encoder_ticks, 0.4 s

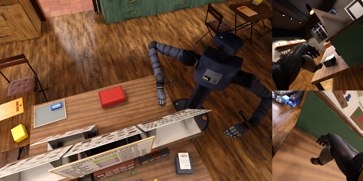R joints 86 91 -111 133 66 -31 9, 387 -272 136, 6 6 -100, 76 64 8, 63, tips 15 8 125, 21 86 125, 4 86 126, -13 86 122, -27 88 109. L joints -36 47 22 129 -61 22 112, 428 269 212, 63 -44 -64, -52 37 -77, 27, tips 15 -26 124, 21 -68 125, 4 -68 126, -13 -68 121, -27 -70 109. Torso joints 729. Base. Camera 1125 -72 1382, -47 -31 -82, -53 85 -1
3032,3084,786,3565,2802,1697,2154,63,15,8,125,21,86,125,4,86,126,-13,86,122,-27,88,109,1639,2585,2298,3513,1352,2296,3325,27,15,-26,124,21,-68,125,4,-68,126,-13,-68,121,-27,-70,109,729,0,0,2048

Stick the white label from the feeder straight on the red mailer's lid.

3033,3082,787,3566,2800,1696,2157,63,15,8,125,21,86,125,4,86,125,-12,87,122,-27,88,109,1637,2585,2302,3513,1354,2298,3325,26,15,-26,124,21,-68,125,4,-68,126,-13,-68,122,-27,-70,109,729,15,0,2031
